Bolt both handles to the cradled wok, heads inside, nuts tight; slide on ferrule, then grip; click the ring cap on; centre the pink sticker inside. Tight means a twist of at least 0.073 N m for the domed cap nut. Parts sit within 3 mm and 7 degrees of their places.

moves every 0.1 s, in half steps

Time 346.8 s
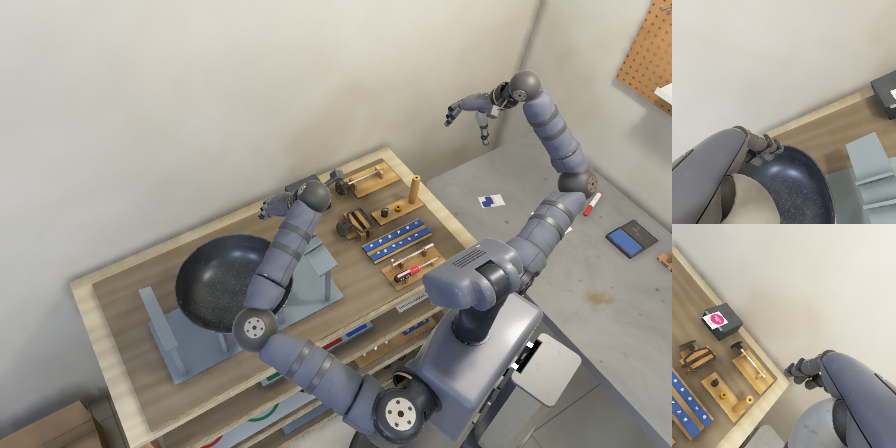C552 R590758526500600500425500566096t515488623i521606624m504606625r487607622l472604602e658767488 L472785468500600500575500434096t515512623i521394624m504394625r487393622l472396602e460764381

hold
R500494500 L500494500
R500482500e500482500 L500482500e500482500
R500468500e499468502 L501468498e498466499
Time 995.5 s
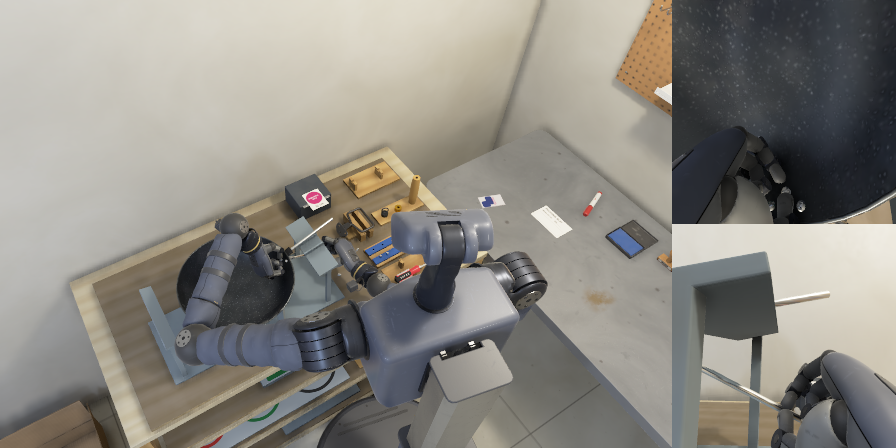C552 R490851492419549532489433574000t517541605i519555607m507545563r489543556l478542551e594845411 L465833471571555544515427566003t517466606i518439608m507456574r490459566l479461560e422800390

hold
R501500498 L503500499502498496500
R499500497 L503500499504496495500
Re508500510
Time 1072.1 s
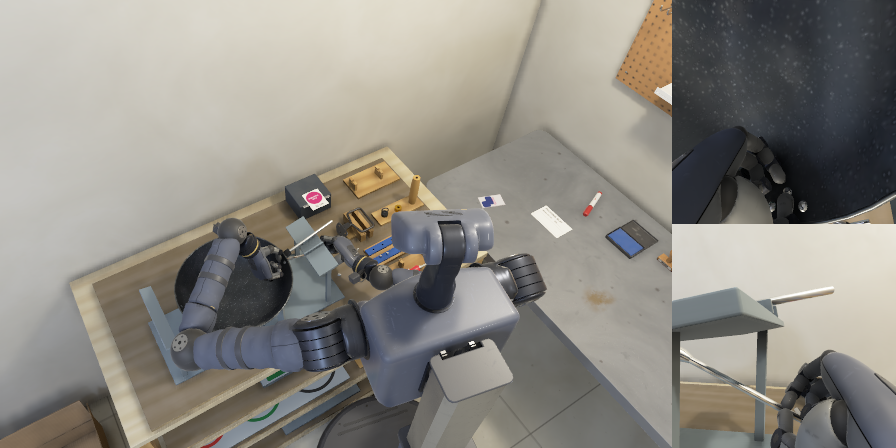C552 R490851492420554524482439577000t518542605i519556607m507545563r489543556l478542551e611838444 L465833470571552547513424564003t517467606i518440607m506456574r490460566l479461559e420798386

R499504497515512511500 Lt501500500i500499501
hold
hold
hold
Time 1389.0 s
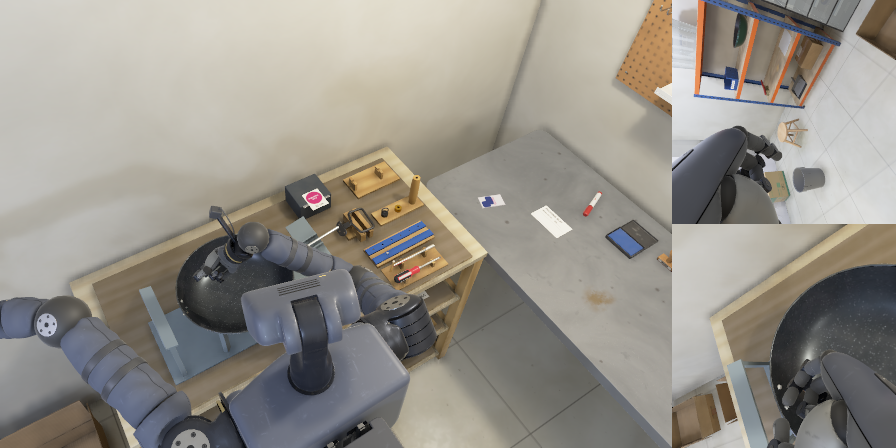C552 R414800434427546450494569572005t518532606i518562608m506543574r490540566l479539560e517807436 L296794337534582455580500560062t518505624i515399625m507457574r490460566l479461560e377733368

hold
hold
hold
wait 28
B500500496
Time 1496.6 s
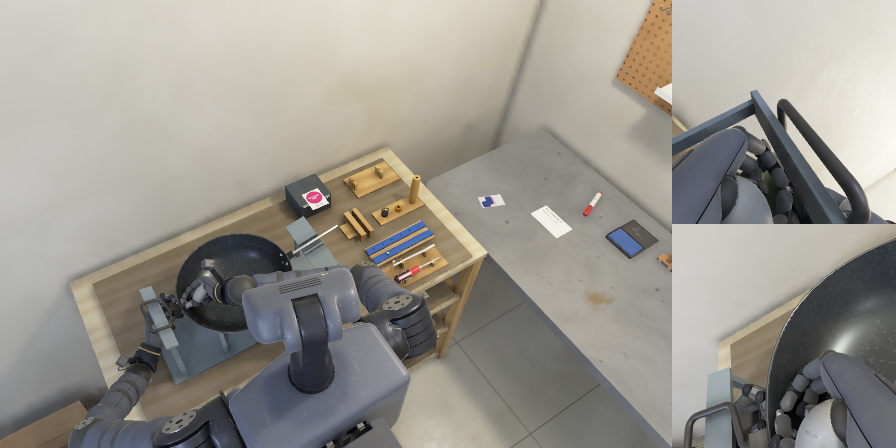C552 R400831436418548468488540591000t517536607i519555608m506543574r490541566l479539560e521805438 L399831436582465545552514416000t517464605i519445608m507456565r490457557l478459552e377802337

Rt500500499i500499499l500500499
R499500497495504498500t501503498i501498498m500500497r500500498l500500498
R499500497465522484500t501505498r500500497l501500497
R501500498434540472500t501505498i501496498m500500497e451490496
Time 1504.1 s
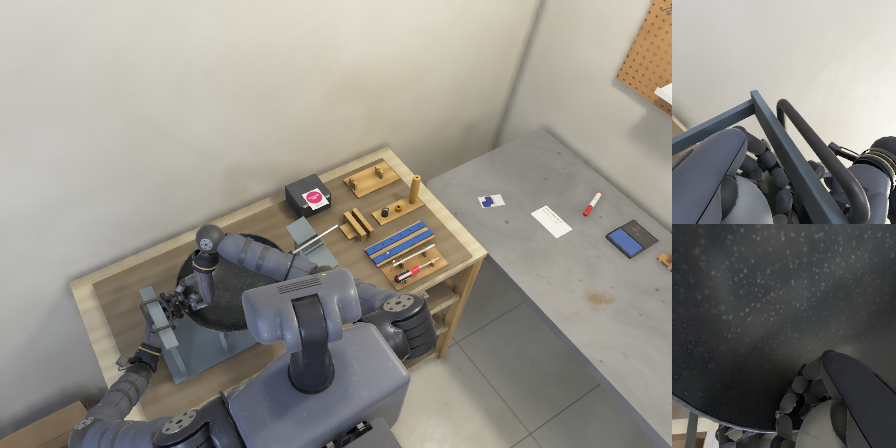C552 R400830434420549465559578477000t516536606i519553607m507545565r490541559l478540553e496800431 L399831436582465545552514416000t517464605i519445608m507456565r490457557l478459552e377802337

R499502502511494505500t501502499i500498499
R502502505541478516500t500501500i500499500
R502502505565462527500t500499500i500501500e542510519
R503502503577454533500t501497500i500503500
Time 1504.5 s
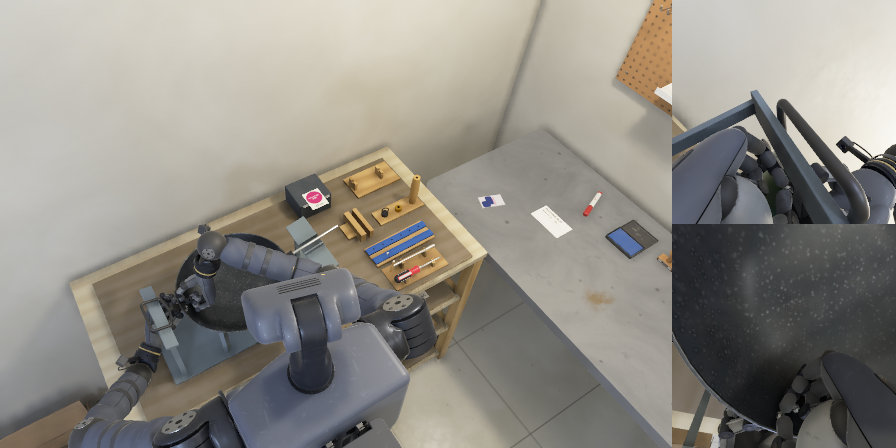C552 R400831435420550466551586508000t516535606i519554608m507545566r490541559l478540553e501801433 L399831436582465545552514416000t517464605i519445608m507456565r490457557l478459552e377802337

R504500502581452534500t501496500i500504499
R504500502581454534500
R502500501581454534500t500499500i499504500m500499502r500500502l500500502e562510517
R502500501583452535500t500502500m500499505r500499504
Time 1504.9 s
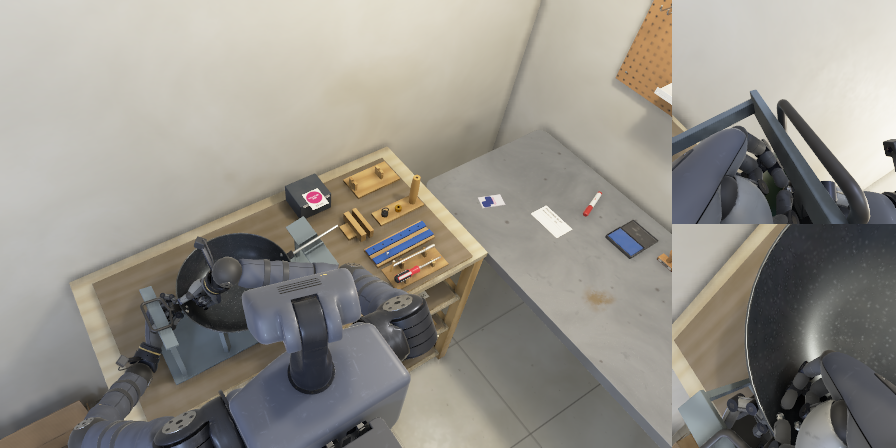C552 R400831436419550468515570570004t517531606i519558607m507544566r490541559l478540554e514804437 L399831436582465545552514416000t517464606i519446608m507456565r490457557l478459552e377802337

R499498502572458530500t501502500m500500506r500499505
R498500499542476519500m500500502r500499505l500500502 L502498501
R496502498518490508500m499500502r500500502
Rm499500502r500500502
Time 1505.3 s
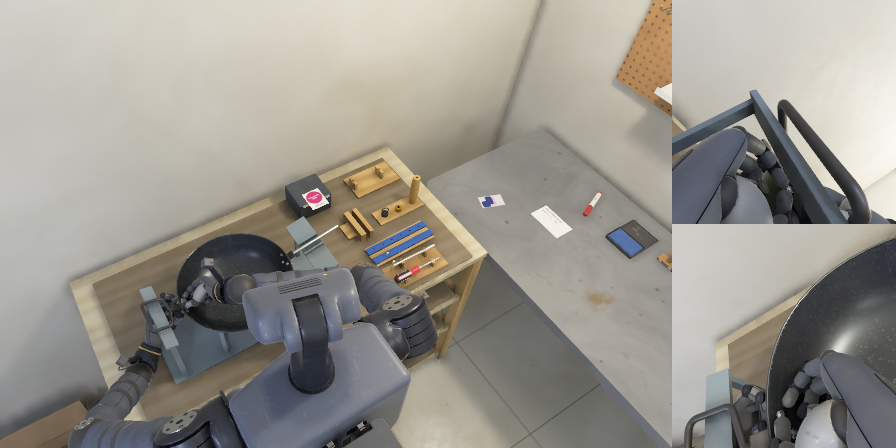C552 R400831436419549468489540591003t517534606i518560607m507544571r490540565l478540556e521806438 L399831436582465545552514416000t517464606i519446608m507456565r490457557l478459552e377802337

Rl501500502
Ri500501501m500500502
hold
Rt500504501i500496501m500500502l500499502
hold
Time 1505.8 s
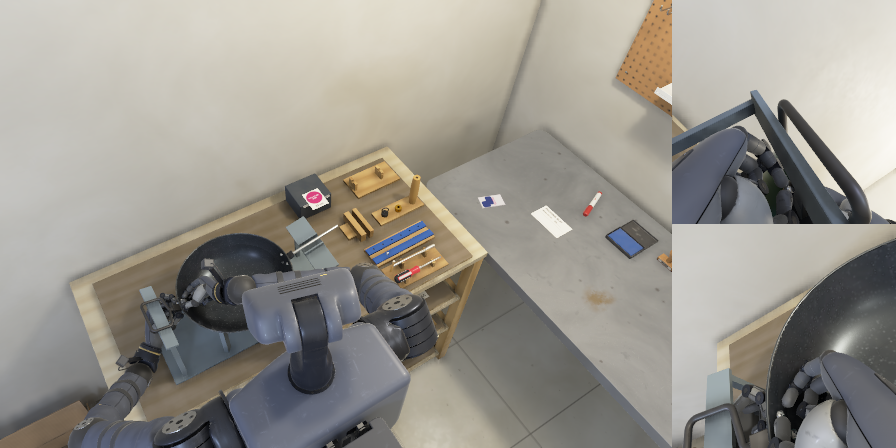C552 R400831436419549469489540591002t518534606i518560608m506543574r490540566l479540558e521806438 L399831436582465545552514416000t517464605i519446607m507456565r490457557l478459552e377802337

Ri500495500
Rt500498500i501495500
Ri501495500
Rt500499499i500499499
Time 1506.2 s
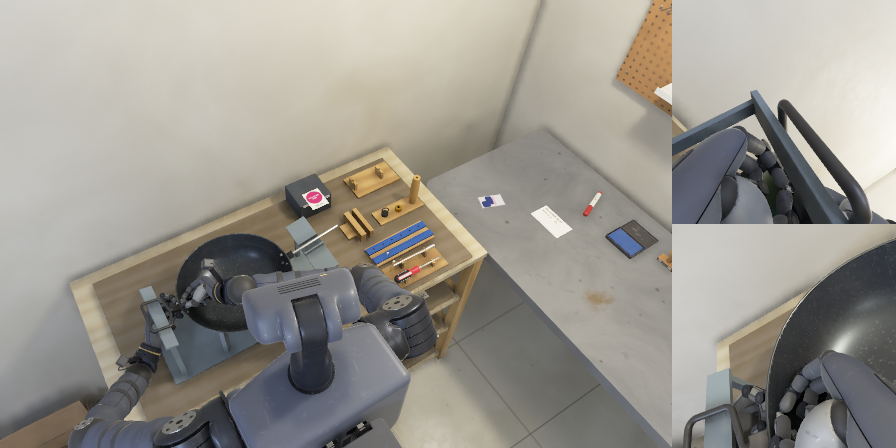C552 R400831436418549469489540591000t517535606i519554608m506543574r490540566l478539560e521806438 L399831436582465545552514416000t517464605i519446607m507456565r490457557l478459552e377802337

R499500497486506496500t500503498i500499498m500500498r500500499l501500499e490494502
R499500497455526482500i500498498m500500497r500500497l501500497
R499498497430542471500t501504499m500500497e448488494
R500498496419548466500m500500497r500500497l501500497
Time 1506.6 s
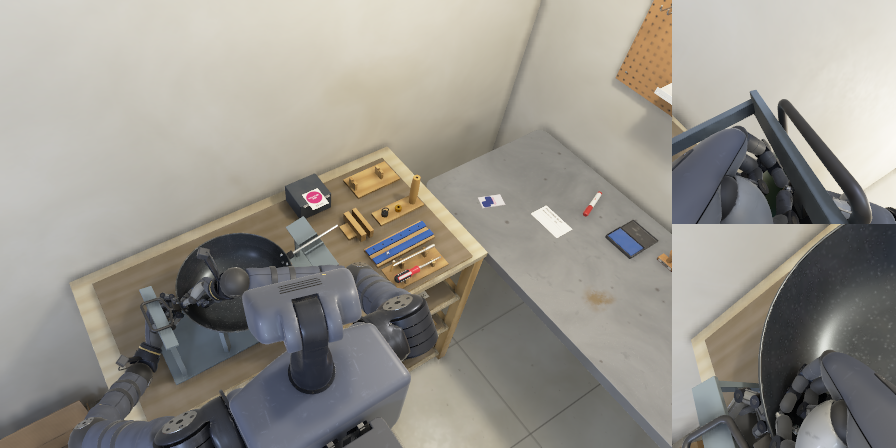C552 R400831436419549468510565575000t517535605i519553607m506544572r490540564l479539557e515805437 L399831436582465545552514416000t517464605i519445607m507456565r490457557l478459552e377802337

R499498497415548464500m500500497r500500497l500500498
R499498497415548464500m500500497l500501498e439484485
R499498497415548464500m500500497r500501498l500501498
R498496499415548464500
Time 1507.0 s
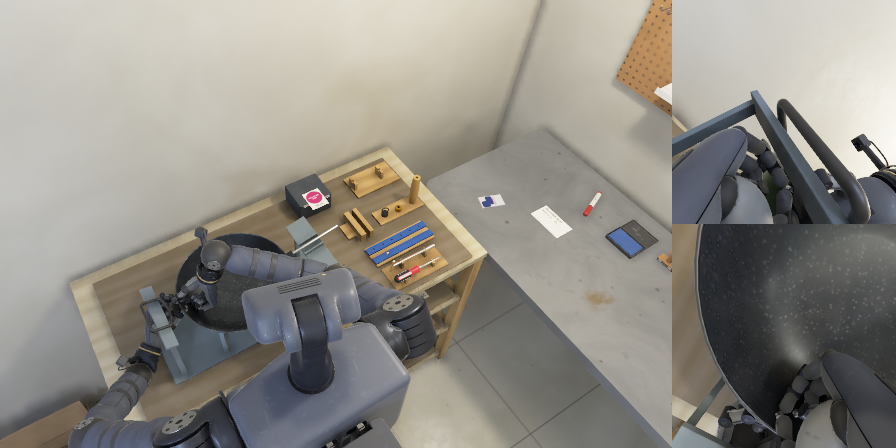C552 R400831435420550466548587515000t516535606i519553607m506544568r490540561l479540555e503802434 L399831437582465545552514416000t517464605i519445608m507456565r490457557l478459552e377802337

R498498499428542470500
R498500499461522485500r500501499
R500500500
R500500500498502499500
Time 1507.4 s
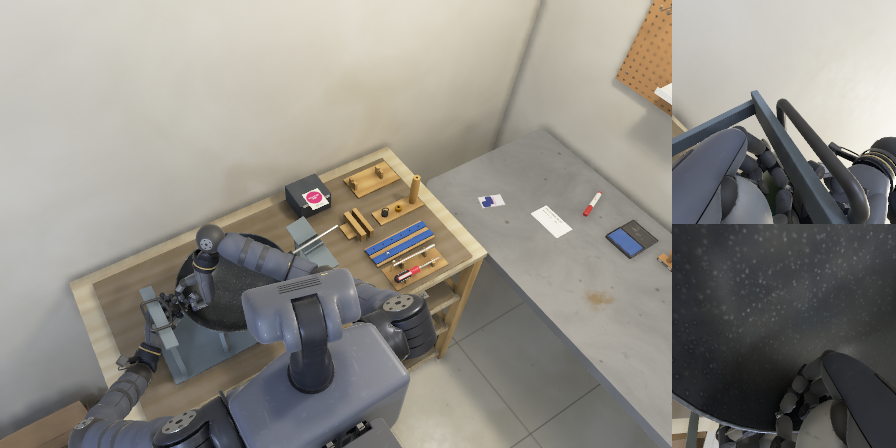C552 R400830435420549465558578477000t516535606i519553607m506544567r490541560l479540554e497800431 L399831437582465545552514416000t517463605i519445608m507456565r490457557l478459552e377802337

hold
hold
R501502503532482512500t501502499i500499500
R503502503563464526500t500501500
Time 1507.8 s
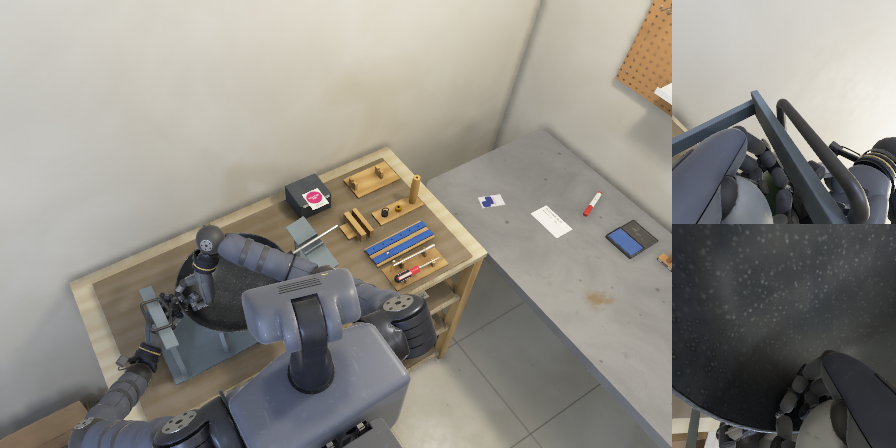C552 R400830435420550465557581487000t516535606i519553607m506544567r490541560l479540554e498801432 L399831437582465545552514416000t517463605i519445608m507456565r490457557l478459552e377802337

R503502503577456533500t500499500i500501500e552512521
R503502503579454534500t500497500i500503500
R503500503581452534500t500496500i500504500
R502500501581452534500t500497500
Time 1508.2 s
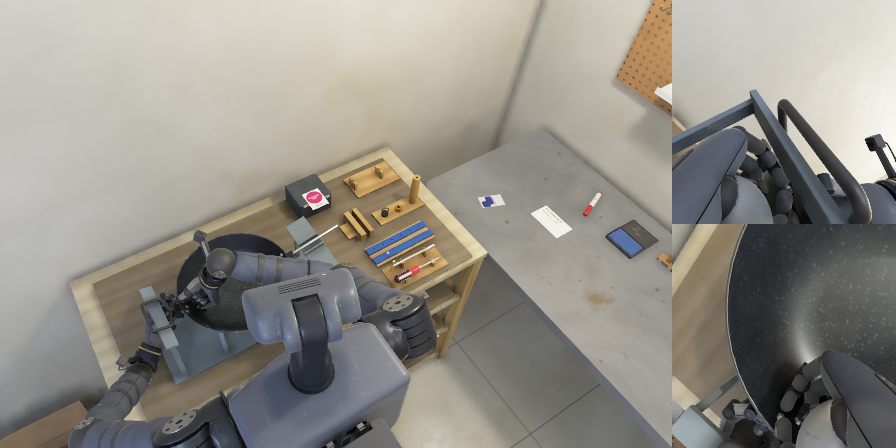C552 R400831436420550467528580553002t516533606i519556607m506544567r490541560l479540554e510804436 L399831436582465545552515416000t518464605i519445608m507456565r490457557l478459552e377802337

R502500501581454534500t501500500i499504500m500500502r500500502l500500501e561510515
R502500501577456533500t501502500m500500504l500499502
R500500500553470524500m500500504l500499503
R496502498526486512500i500501501m500499503r500500502l501499503
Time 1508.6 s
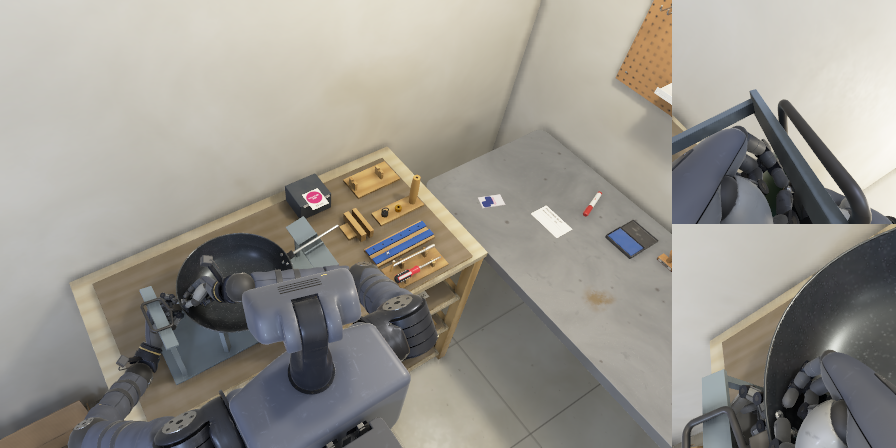C552 R400831436419549468491543590003t517533606i518560607m506543570r490541561l478540556e521806438 L399831436582465545552514416000t518464606i519446608m507456565r490457557l478459552e377802337

Rm500500502r500500502l500500502
Rm500500502r500500502l500500502
Rl500500501
Rt500499501r500499501
Rr500499501
